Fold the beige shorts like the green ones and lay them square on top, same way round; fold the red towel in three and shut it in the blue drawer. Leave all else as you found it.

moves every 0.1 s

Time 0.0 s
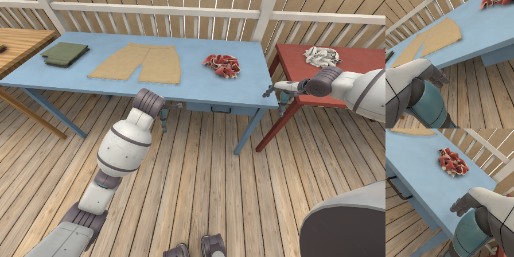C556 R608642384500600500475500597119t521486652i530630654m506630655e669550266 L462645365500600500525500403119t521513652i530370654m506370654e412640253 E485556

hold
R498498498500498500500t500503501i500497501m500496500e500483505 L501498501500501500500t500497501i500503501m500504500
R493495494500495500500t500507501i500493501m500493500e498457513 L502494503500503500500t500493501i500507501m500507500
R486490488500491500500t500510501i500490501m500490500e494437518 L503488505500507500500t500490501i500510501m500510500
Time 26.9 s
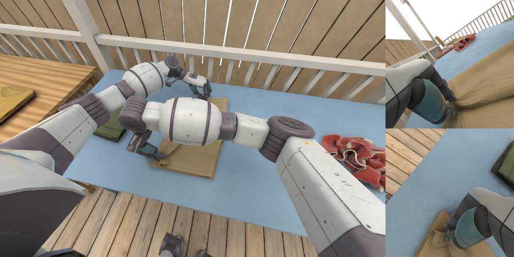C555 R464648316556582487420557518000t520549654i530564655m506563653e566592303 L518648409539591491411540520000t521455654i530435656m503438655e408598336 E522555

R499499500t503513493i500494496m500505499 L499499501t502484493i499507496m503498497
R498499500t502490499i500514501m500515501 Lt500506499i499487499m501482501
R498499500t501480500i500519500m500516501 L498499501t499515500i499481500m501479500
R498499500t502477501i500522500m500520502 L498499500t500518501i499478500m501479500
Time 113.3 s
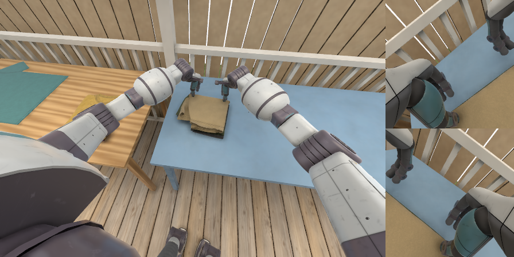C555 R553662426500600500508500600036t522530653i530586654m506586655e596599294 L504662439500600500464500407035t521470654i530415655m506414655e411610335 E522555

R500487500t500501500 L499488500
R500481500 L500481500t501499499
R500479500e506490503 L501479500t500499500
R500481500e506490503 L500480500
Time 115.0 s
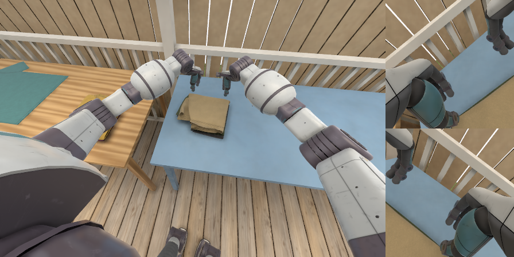C555 R553651426500600500508500600035t522530653i530586654m506586655e599595295 L504651438500600500464500407034t521469654i530415655m506414655e410606337 E522555

R506495488t500494500i500505500m500505500 L499498495
R511492481t500491500i500509500m500509500 L498497491e491497498
R514489475t500489500i500510500m500510500 L498496488
R518485467 L497495485
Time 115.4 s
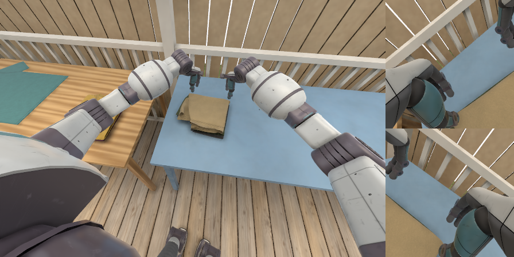C555 R557647417500600501509499600054t521521653i530596654m506596655e607596290 L503650435500600500464500407034t521469654i530415655m506414655e407606336 E522555

R521484461i500504500m500504500 L497495482
R523484458e539498468 L496495481
R524485456e538496467 L497495480
R525486455e537496465 L497498479
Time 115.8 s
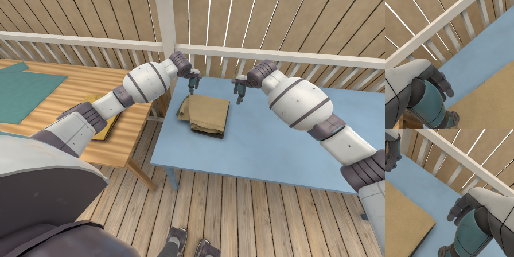C555 R566641400500600501509499600060t521518653i530598654m506598655e622596277 L501648427500600500464500407034t521469654i530415655m506414655e401606333 E522555

R525489454499500500500e534498462 L496499480
R525491454e533497461 L496499480500500500500
R525491454e531494460 L496499480501500499500
R526492453e530493459 L495502479
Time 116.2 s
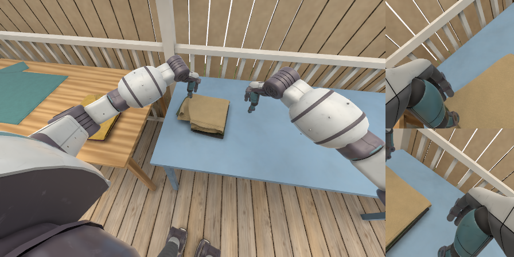C555 R576637381500600501509499600060t521518653i530598654m506598655e635595260 L500648418501600502464502407034t521469654i530415655m506414655e396607329 E522555

R525491454499499500500e529491457 L496502479501500499500
R525493453e528490456 L496503479502500499500
R526492454 L496503480
R526493453 L496503480502500500500
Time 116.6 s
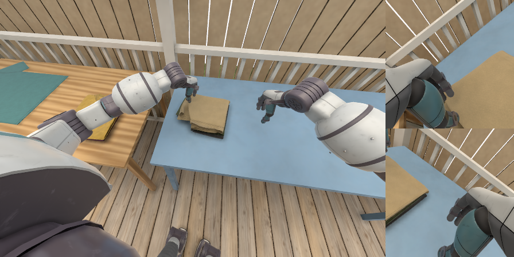C555 R586634362500600501508499600060t521518653i530598654m506598655e647591242 L498648410502600504464505407034t521469654i530415655m506414655e389607325 E522555

R526494453 L496504480502500500500
R526495453 L495505480502500499500
R527496453499499500500 L496506479501500499500
R526496454e518474449 L496506480502500499500
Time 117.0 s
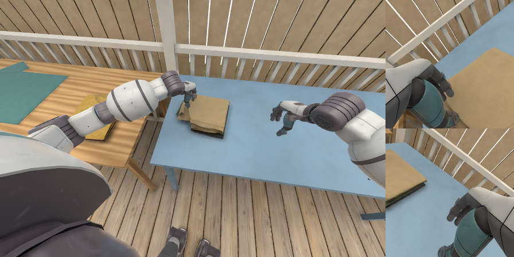C555 R596631342500600501507499600060t521518653i530598654m506598655e655585221 L496650402503600507464508407034t521469654i530415655m506414655e384608320 E522555

R525497456 L496506481
R521498462 L496507484501500500500
R517500469 L497506487501500500500
R514500478 L498505490
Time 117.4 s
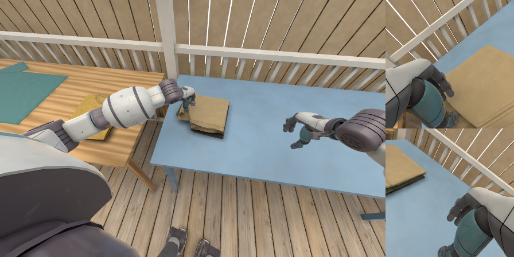C555 R604631327500600500507500600060t521518653i530598654m506598655e660575202 L495653395504599510464510407034t521469654i530415655m506414655e380609315 E522555

R510500484 L499504494
R505500492 L499503497500500500500
R502500497
L500500500
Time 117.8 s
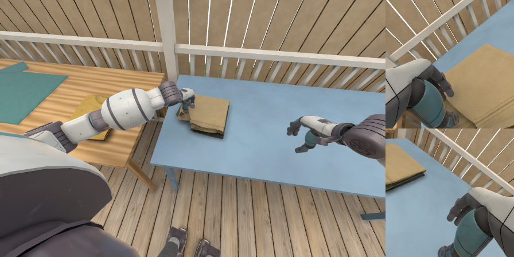C555 R606631324500600500507500600060t521518653i530598654m506598655e661572197 L494654394504599510464510407034t521469654i530415655m506414655e379609314 E522555

hold
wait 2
L500501501501500500500
L500503502501500499500
L500506502502500499500
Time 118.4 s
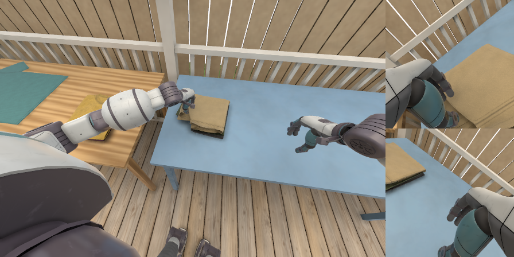C555 R606631324500600500507500600060t521518653i530598654m506598655e661572197 L495654394504599511464511407034t521469654i530415655m506414655e379610314 E522555

L499507503503500499500
L498508503504500499500e496501495
L497508504505500498500e495501494
L496507504505500498500e495501493
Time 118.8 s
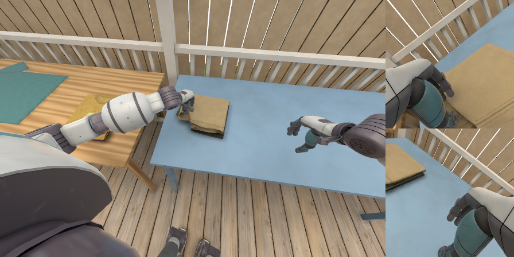C555 R606631324500600500507500600060t521518653i530598654m506598655e661572197 L494657396506599516465517408034t521469654i530415655m506414655e378610312 E522555

L494506504504500498500
L490503504
L485504504
L483502505
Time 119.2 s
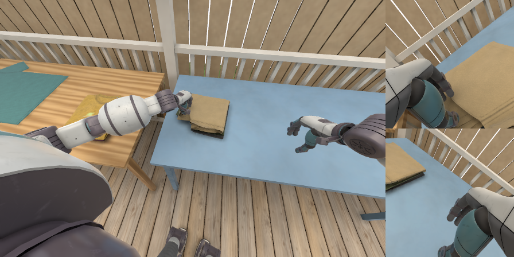C555 R606631324500600500507500600060t521518653i530598654m506598655e661572197 L490659398508598519465521409034t521469654i530415655m506414655e375610309 E522555

L481502504
L482502503
L483503503
L483504504
